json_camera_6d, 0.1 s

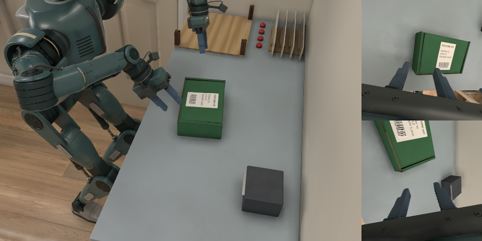R -30 -54 1175, 61 61 51, 78 -33 -53, 50. L 84 -268 1366, 13 90 42, -21 44 -87, 50. Base. Camera 995, 0 -69 -72
{"right": {"position": [-0.030, -0.054, 1.175], "rotation": [0.154, -0.718, 0.678, 0.779, -0.334, -0.531], "gripper": 0.050}, "left": {"position": [0.084, -0.268, 1.366], "rotation": [0.970, -0.027, -0.244, -0.207, 0.442, -0.873], "gripper": 0.050}, "base": [0.000, 0.000, 0.000]}

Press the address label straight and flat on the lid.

{"done": true}
